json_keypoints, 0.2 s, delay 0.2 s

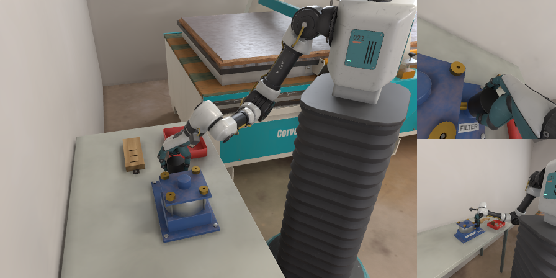R 419 -450 95, 1 0 -100, 37 -93 0, 49, tips 15 14 124, 25 78 125, 6 78 124, -10 42 56, -22 41 51. Base. Camera 1114 103 754, -72 -44 -53, -52 86 -1
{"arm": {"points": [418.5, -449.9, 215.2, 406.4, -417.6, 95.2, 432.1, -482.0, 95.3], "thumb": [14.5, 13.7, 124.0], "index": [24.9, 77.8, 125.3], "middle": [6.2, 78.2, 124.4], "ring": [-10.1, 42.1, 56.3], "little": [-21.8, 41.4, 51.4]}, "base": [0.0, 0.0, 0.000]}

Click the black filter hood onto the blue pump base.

{"arm": {"points": [419.3, -449.8, 216.5, 405.9, -413.8, 96.8, 433.0, -483.4, 96.2], "thumb": [14.6, 9.3, 124.2], "index": [25.1, 80.4, 125.5], "middle": [6.3, 80.8, 124.8], "ring": [-10.1, 41.3, 56.2], "little": [-21.2, 41.0, 51.8]}, "base": [-0.2, 0.1, 0.000]}
